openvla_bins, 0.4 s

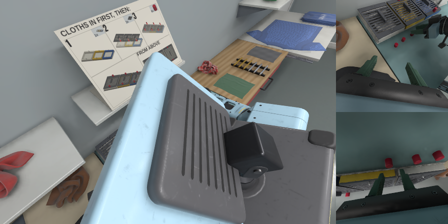R -89 212 844, -50 23 84, -53 68 -50, 42. L -207 344 612, 6 -2 100, 99 -8 -6, 79. Base. Camera 821, -9 -64 -76

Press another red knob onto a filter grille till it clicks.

131 137 140 129 127 129 92 128 128 128 128 128 128 184 128 128 128
